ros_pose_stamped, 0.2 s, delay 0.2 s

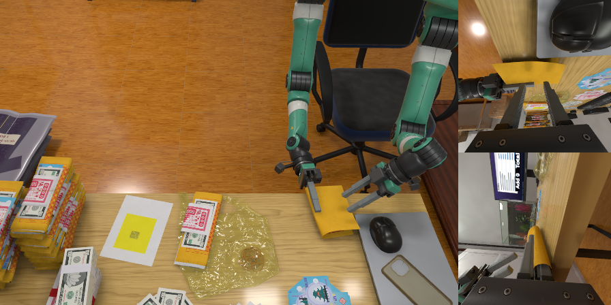R 481 133 18, 75 66 -1, -1 0 -100, 2. L 443 202 74, 40 -47 -79, 76 65 0, 38. Base. Camera 1151 256 998, -54 -35 -76, -56 82 2
right_pose: {position: {x: 0.4814, y: 0.1329, z: 0.0181}, orientation: {x: -0.647, y: 0.295, z: -0.290, w: 0.641}}
right_gripper: {position: 0.0018}
left_pose: {position: {x: 0.4435, y: 0.2020, z: 0.0737}, orientation: {x: 0.392, y: 0.860, z: -0.138, w: 0.297}}
left_gripper: {position: 0.0375}
base: {forward: 0.0000, left: 0.0000, turn_left: 0.000}

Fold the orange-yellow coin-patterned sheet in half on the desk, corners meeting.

right_pose: {position: {x: 0.4810, y: 0.1330, z: 0.0176}, orientation: {x: -0.648, y: 0.295, z: -0.290, w: 0.640}}
right_gripper: {position: 0.0000}
left_pose: {position: {x: 0.4595, y: 0.1822, z: 0.0321}, orientation: {x: 0.394, y: 0.872, z: -0.121, w: 0.266}}
base: {forward: 0.0001, left: -0.0001, turn_left: 0.000}
